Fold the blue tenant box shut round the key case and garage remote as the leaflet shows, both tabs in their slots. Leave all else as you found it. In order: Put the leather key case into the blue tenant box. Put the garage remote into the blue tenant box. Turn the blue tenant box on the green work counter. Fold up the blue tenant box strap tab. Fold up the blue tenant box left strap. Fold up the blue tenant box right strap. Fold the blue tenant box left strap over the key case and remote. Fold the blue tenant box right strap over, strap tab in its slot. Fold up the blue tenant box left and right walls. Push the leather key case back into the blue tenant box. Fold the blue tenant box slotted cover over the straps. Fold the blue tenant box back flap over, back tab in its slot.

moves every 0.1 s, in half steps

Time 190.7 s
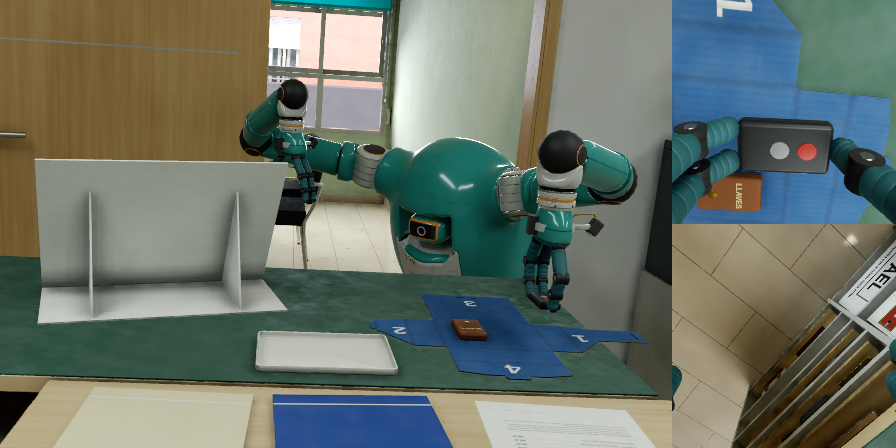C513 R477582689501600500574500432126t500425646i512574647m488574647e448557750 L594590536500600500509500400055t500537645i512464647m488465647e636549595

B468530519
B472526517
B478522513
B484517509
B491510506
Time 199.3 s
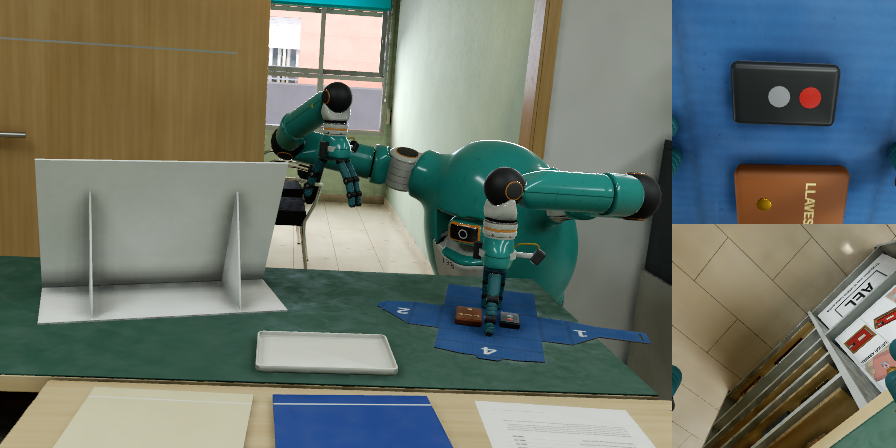C513 R500582683501600500578500437126t500425646i512574647m488574647e468557742 L575609567500600500476500403126t500576645i512427647m488426647e645556593

L484508575500530500500e510492502
L472508570500530500500t500497501e490492500
L458508563500530500500
L446508554500530500500
L436508545500530500500
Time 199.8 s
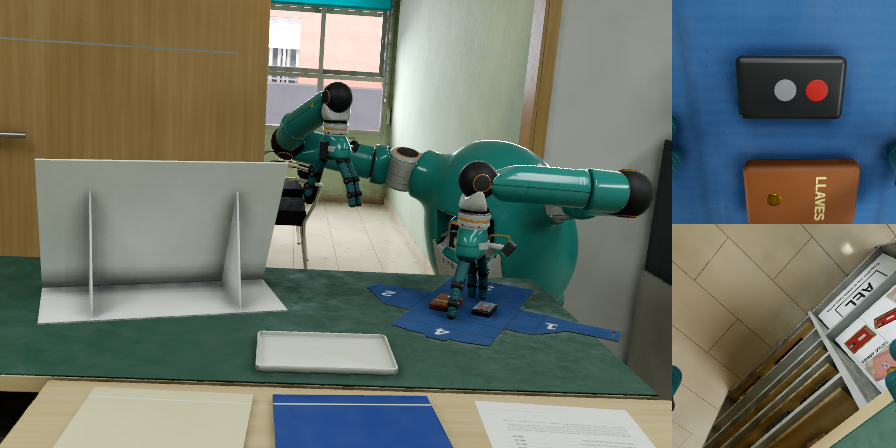C513 R500582683500600500578500437126t500425646i512574647m488574647e468557742 L565609583500600500451500413126t500575645i512426646m488426646e641555593

L430508534500528500500i500500501
L428508525500524500500t500498501
L434508517500520500500i500501501
L448508512500516500500
L469508507i500502501m500502501
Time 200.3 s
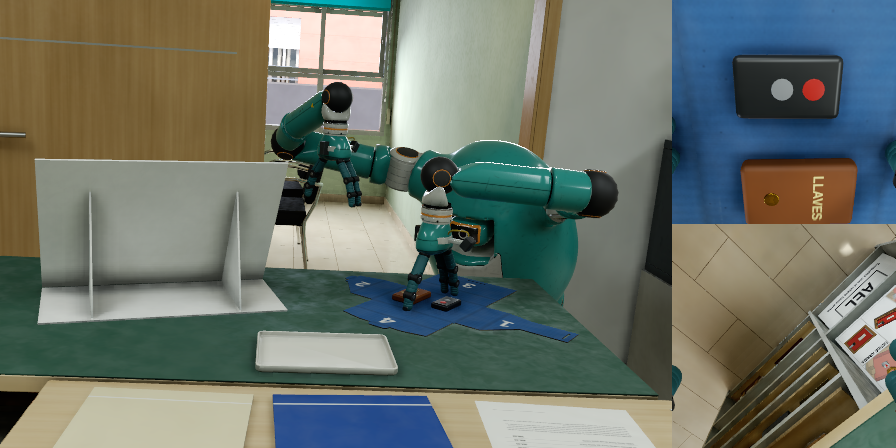C513 R500582683500600500578500437126t500425646i512574647m488574647e468557742 L550609589500600500436500423126t500574646i512425647m488425646e624556594

hold
Li500503501
Lm500503501
R499498498t500504500i500496500m500496500 L498506501500504500500t500496500i500507500m500507501
R501490492t500512500i500488500m500488500e502488496 L503488503500514500500t500489500i500514500m500514501
R505482483e505474491 L508470504500524500500t500488500i500513500
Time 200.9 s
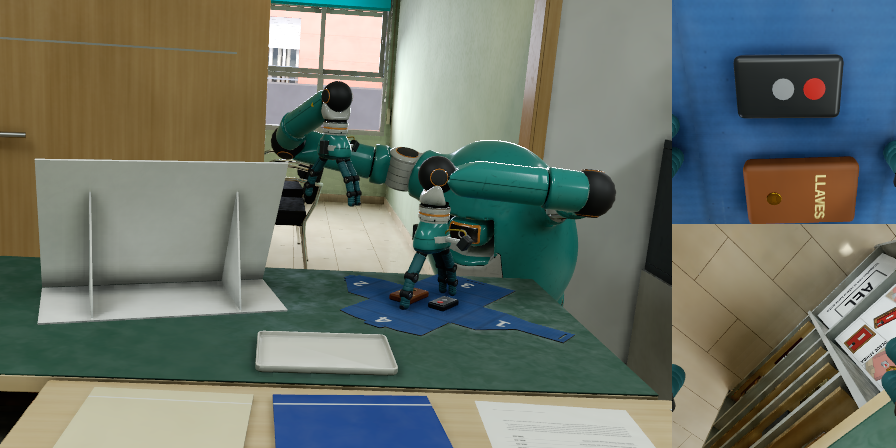C513 R500581683501600500578500437122t500430646i512569647m488569647e468556742 L549608589501600500433500426123t500571646i512431647m488431647e623556595

R510482474499500498500t500510499i500489499m500489499e507470484 L514464501501530502500t500490500i500511500m500511500
R514488463497500497500t500507499i500490499m500490499e508474475 L515472503501534502500t500493499i500511499m500510499
R515494455t500506500i500489500m500489500e509478470 L517480505500536500500t500494500i500511500m500510500
R516502450497498497500t500506500i500488500m500488500e511480466 L517486505499536498500t500495500i500512500m500511500
R518506449t500506500i500487500m500487500e511482466 L515486503500534500500t500494500i500513500m500512500
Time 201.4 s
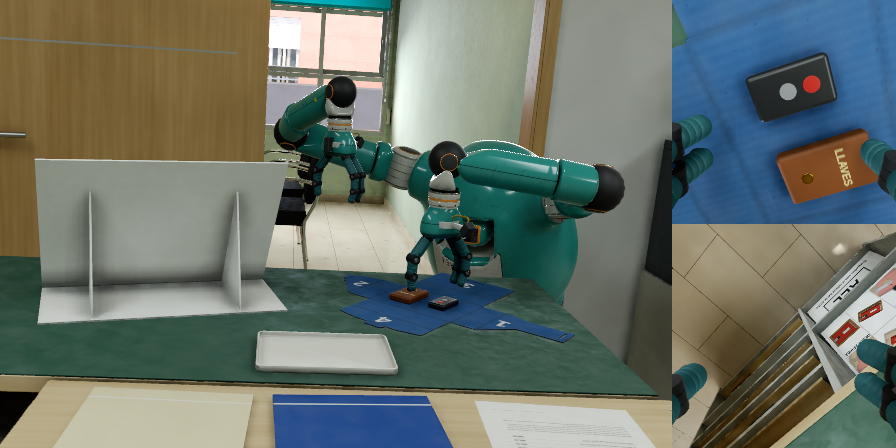C513 R504578672503600499578497437092t500443646i512552647m488552647e471549734 L554601590500600500413500451092t500557646i512449647m488448647e628553594

R516506450496500498500t500507500i500488500m500488500e510484468 L517488505500534500500t500493500i500512500m500511500
R516510450496500498500t500508500i500488500m500488500e513480469 L518492503502534499500t500492500i500512500m500511500
R516512450497500497500t500509500i500488500m500488500e512486470 L517494505502536499500t500491500i500512500m500512500
R516512450497500497500t500509500i500488500m500488500e512492464 L517494505500536500500t500491500i500510500m500512500
R518514452497498497500t500509500i500488500m500488500 L517496505500534500500t500491500i500505500m500505500
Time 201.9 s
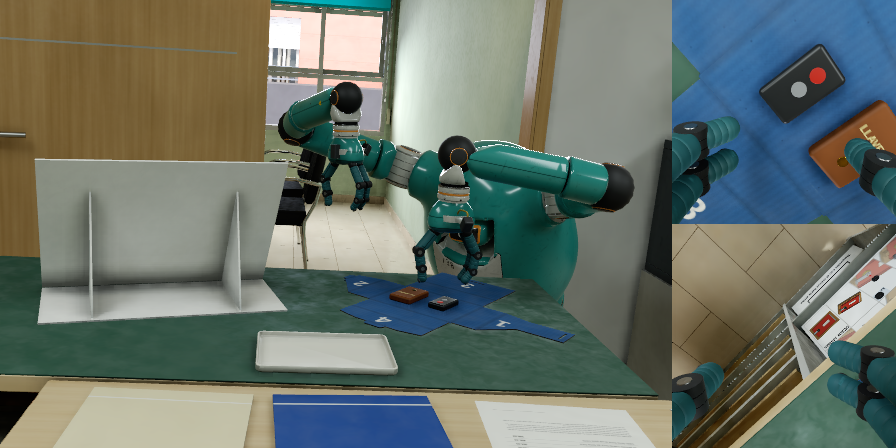C513 R508581659505600497578494438063t500454645i512534647m488534647e474545725 L558599591500600500402500482064t500546646i512466647m488465647e632552594

R518516452496498498500t500509500i500488500m500488500 L515498503500534500500t500491500i500504500m500505500
R515518452t500512500i500489500m500489500 L515500503500534500500t500489500i500502500
R515518452497500497500t500512500i500495500m500495500 L517500505500534500500t500498500i500503500m500504500
R516518453t500512500i500496500m500496500 L517500505500534500500t500495499i500506499m500507499
R516518453497500497500t500512500 L517502505500536500500t500499500i500501500m500501500
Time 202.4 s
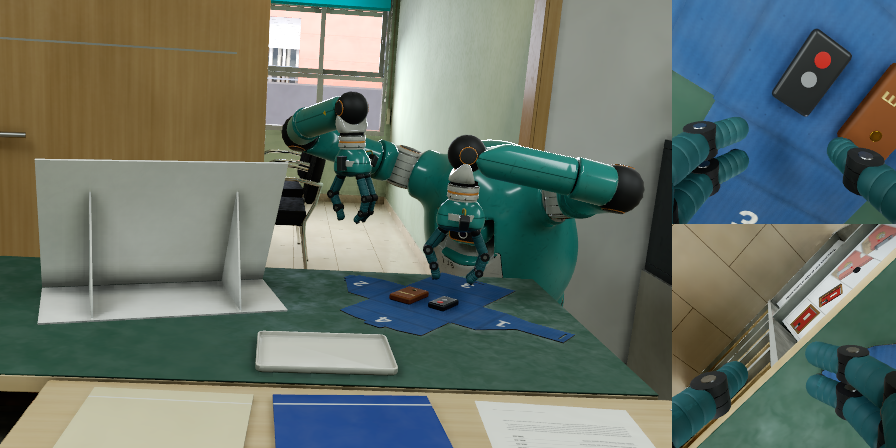C513 R513586645507600495578491439034t500470646i512521647m488521647e478548713 L563599592500600500401500515049t500536646i512471647m488471647e636553594

R516520453496500498500t500503499i500496499m500496499 L517504505502536499500t500494499i500502499m500502499
R516522453t500509497i500491497m500491497 L518508503502534499500t500497500i500497500m500497500e521498501
R515522455497498497500t500502500i500499500m500499500 L517512505500534500500
R516524456497498497500t500509498i500496499m500496499 L517516505500534500500
R516528456t500500502i500505502m500505502 L515520503500534500500
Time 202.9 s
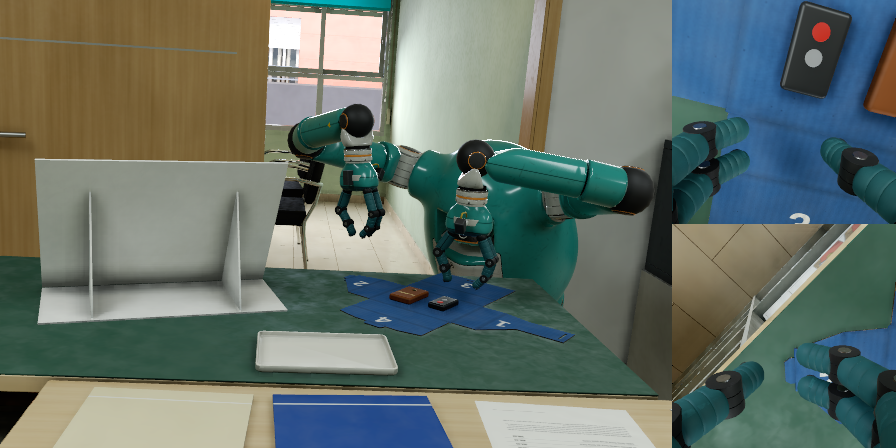C513 R517592633510599493579488439020t500479644i512516646m488516646e482551703 L567601593500600500412500547045t500532645i512470646m488470646e641554594

R514528460497500500500 L513528503500528500500
R512528464496500498500i500504501m500504501e514508479 L510532502500520500500
R508530472 L506530501500512500500
R506528482499500498500 L503526500
R502518490 L501524502
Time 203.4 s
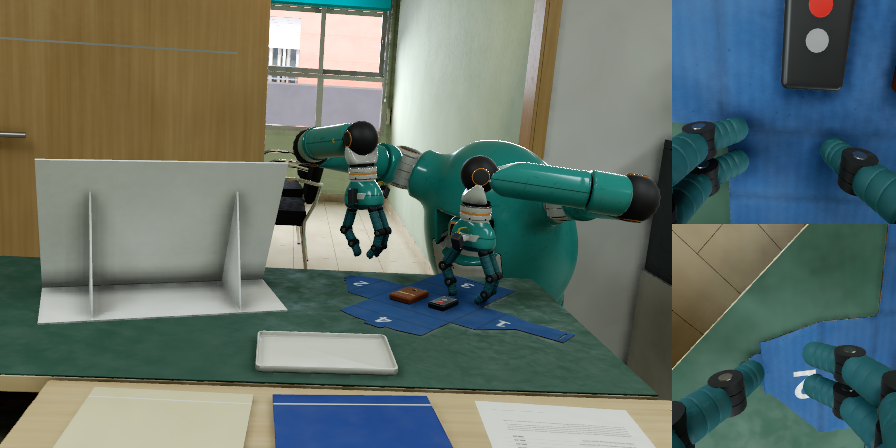C513 R520600624511599492579486440024t500479646i512520647m488520647e486555697 L570609594500600500421500561045t500532645i512470646m488470646e644557593

L500522500
L500524500i500500501
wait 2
Lt500500501m500500501
Lm500500502
R499502496 Li500501501
hold
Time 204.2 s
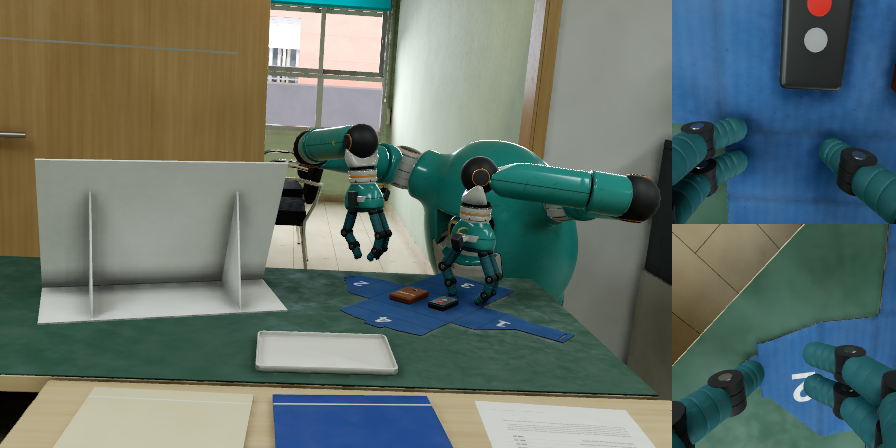C513 R520600624511599491578486440024t500479646i512520647m488520647e486555697 L569609594499600499421500561045t500531645i512469646m488469646e644557593

Li500501501
Lt500501501
hold
Li500501501
R503514503500502500500 L500522500
R504528507500504500500 L500520500
R502532506 Lm500500501
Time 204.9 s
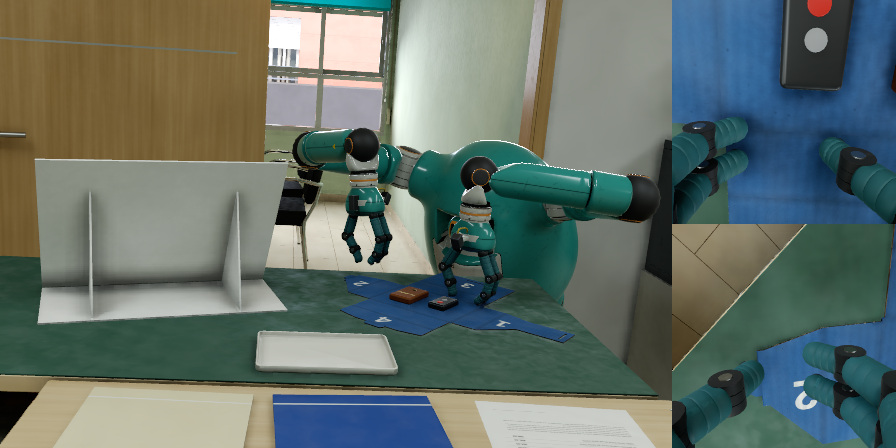C513 R521603625511599491578486439024t500479646i512520647m488520647e485557698 L569608594500600499421500561045t500531646i512469647m488469647e644557593

R501528502
R499522498
R497516497
Lm500501501
Lt500502500i500502500
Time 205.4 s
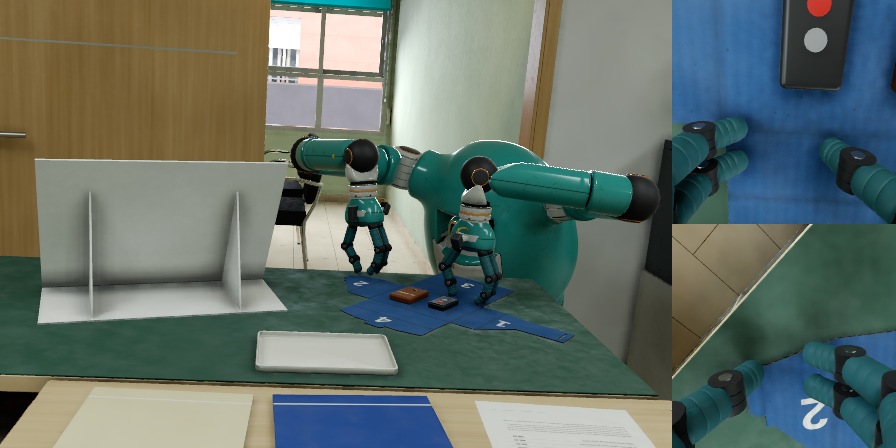C513 R521608625511599491577486438024t500479646i512520647m488520647e484559698 L569608594500600499421500561045t500531646i512469647m488469647e644557593

hold
hold
R500506497 L500520500
R500508497 Li500501500m500500501
R499508498
hold
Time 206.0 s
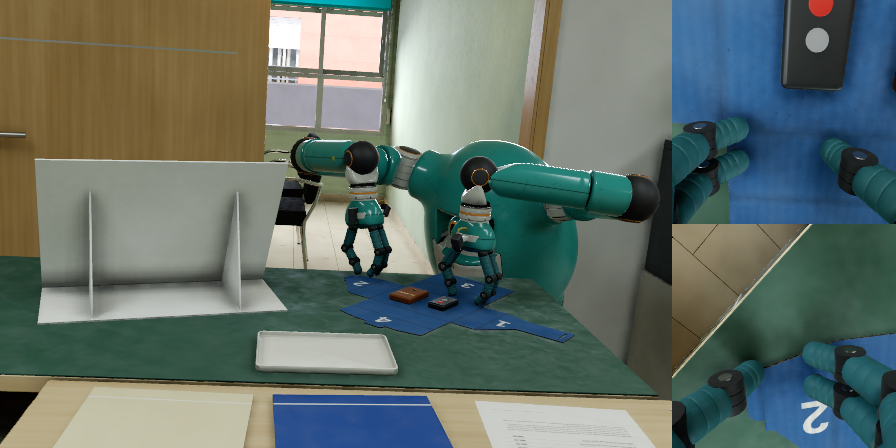C513 R521609625511599491577486438024t500479646i512520647m488520647e484560698 L569608594500600499421501561045t500532645i512470647m488470647e644557593

hold
hold
R499504498
R499508498 Lm500499501
Lt500501501
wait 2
R505506493t500499500 Li500501500
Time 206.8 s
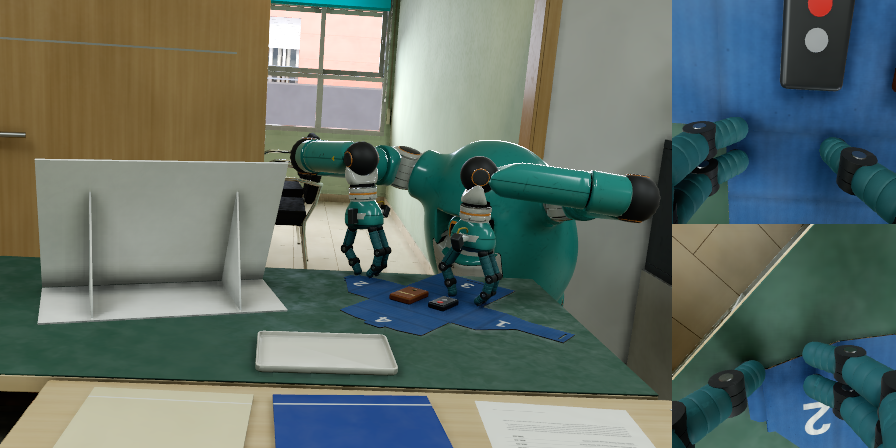C513 R521610625511599491577486438023t500479646i512520647m488520647e484560698 L569608594500600499421500561045t500532646i512469647m488470647e644557593

R508504488500498500500
R510504484500496500500
R509504485502496499500
R504502489t500501500
R502498490499498498500
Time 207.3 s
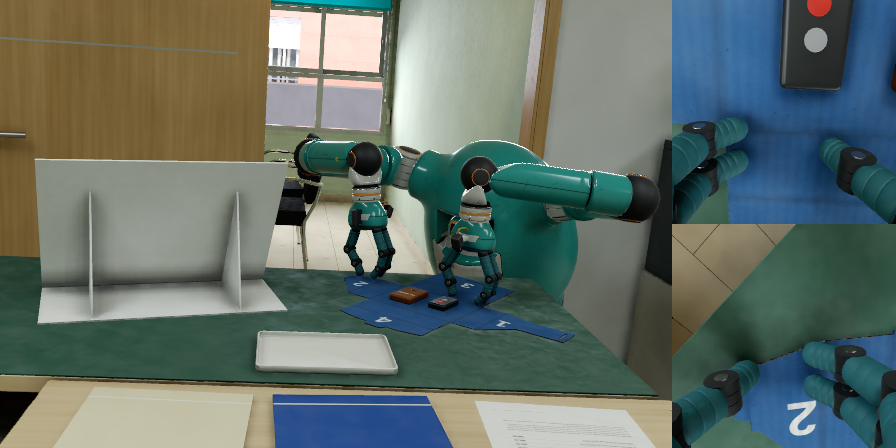C513 R523609623511599492579487440027t500476646i512520647m488520647e486560695 L569608594500600499421500561045t500531646i512469647m488469647e644557593

R502488493t500504499
R505476493497500497500t500505499
R508466491497500497500t500506498
R514462486t500507498 Lt500502500
R522468482505500509500t500509498e533468473 Le502508499
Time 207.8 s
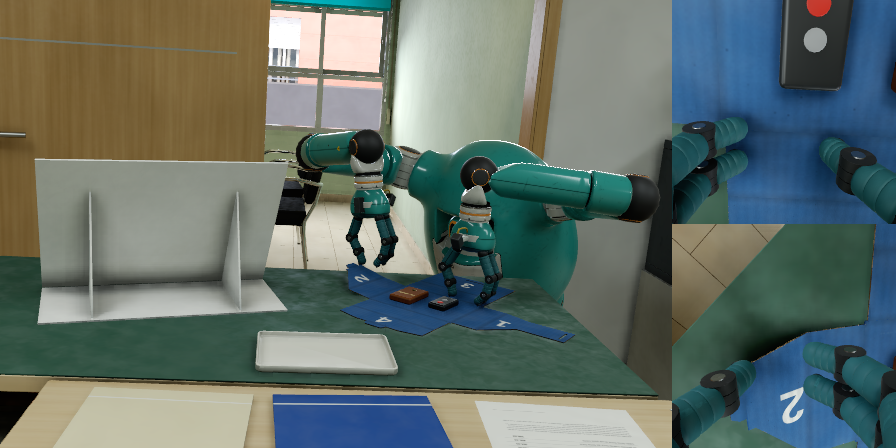C513 R524602621511599492579486440029t500473647i512520647m488520647e488557694 L569608594500600499420500561045t500531645i512469647m488469647e644557593

R526476479510500515500
R522486482509498511500t500512497
Rt500510497
Lm500499501
hold
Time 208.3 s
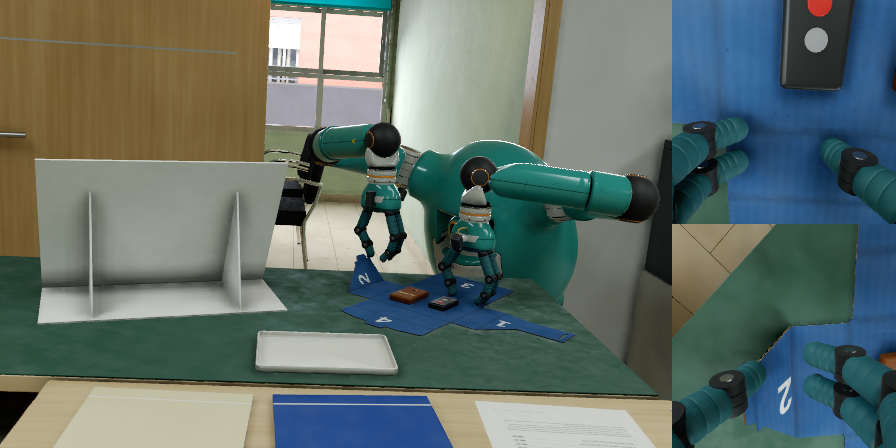C513 R527599620504600497580495440022t500480645i512520647m488520647e495552688 L569609594500600499420501561045t500532645i512470647m488469646e644557593

hold
hold
R482508510495500494500t500501500i500495500m500495500
R462510523491500489500t500505499i500496499m500496499 Lt500502501
R447512527490500485500i500495499m500495499
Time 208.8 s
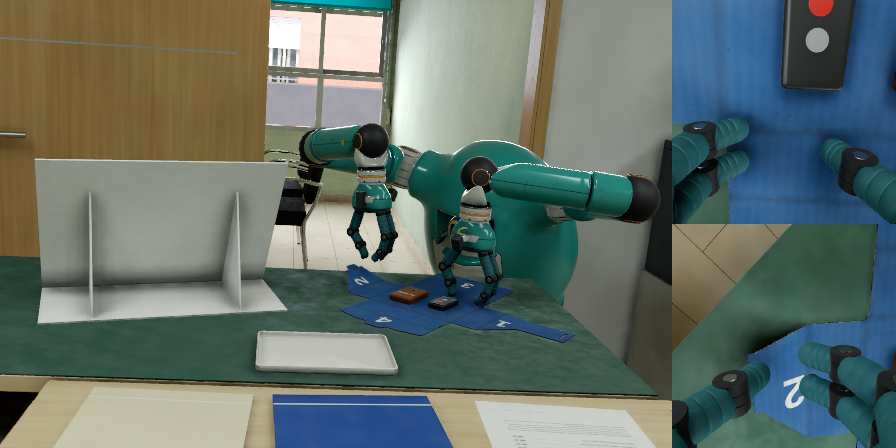C513 R522600623509599493579489440016t500483644i512517646m488517646e489554693 L569609594500600499421500561045t500532645i512470646m488470646e644557593

R442514521488498482500t500505499i500496499m500496499 Lt500501501
R446524503486498480500t500500502i500499501m500499501
R454534488486500480500t500504499i500496499m500496499
R477536485486500480500t500497502i500501501m500501501e477534532 Lm500499501
R498532488484500480500t500498500
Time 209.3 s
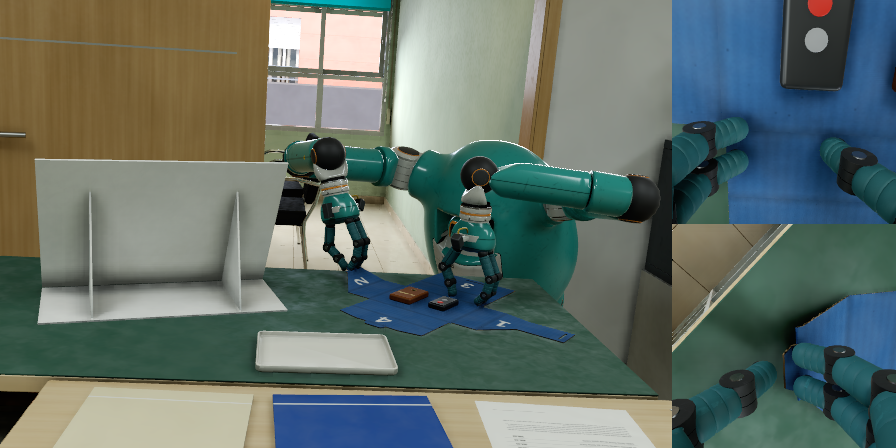C513 R512607622527594480576467444011t500486645i512514646m488514646e479563705 L569609594500600499421500561045t500532645i512470646m488470646e644557593

R513520487487500485500t500497501
R516510485 Li500500501
R514504486508500509500 Li500501500
R508504491518500522500 Li500501500
R506504495521502529500 Lt500502501
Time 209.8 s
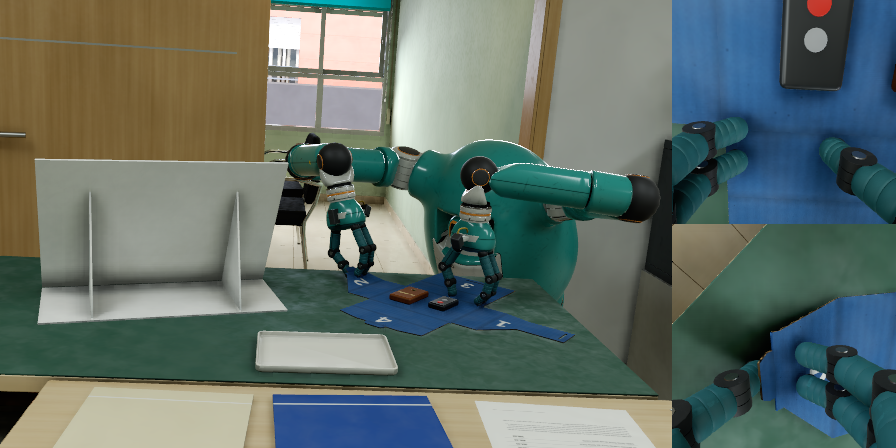C513 R515609620522596484577473442016t500482646i512515647m488515647e481564702 L569609594500600499421500561045t500531645i512469647m488469646e644557593

R505508496524502532500
R503510497525500531500t500502500
R503510495523500528500t500503499
R506508492514500520500t500504499m500499500
R511504491t500504499i500499500
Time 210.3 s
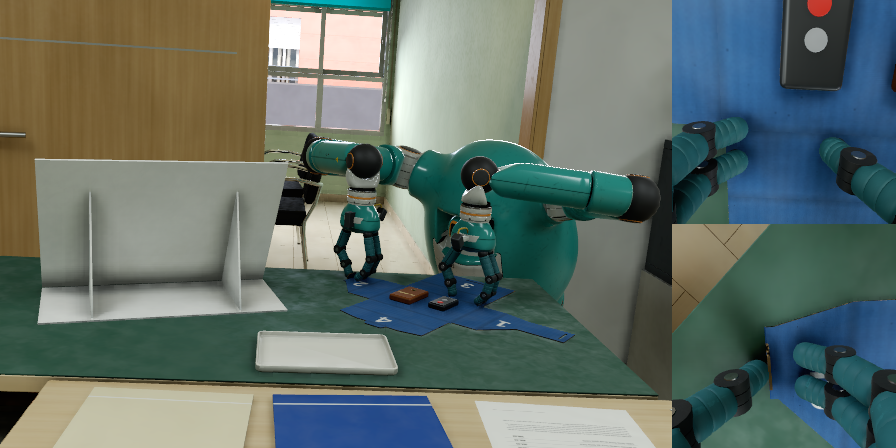C513 R516610619499600500580501440014t500482646i512514646m488514646e492558690 L569608594499600499421500561045t500531646i512469646m488469646e644557593

R512504490499500498500t500504499
R511502488495500491500t500504499i500502501m500502501e498500501
R508502491e498498501
Rt500504499 Lt500503500
Rt500505498
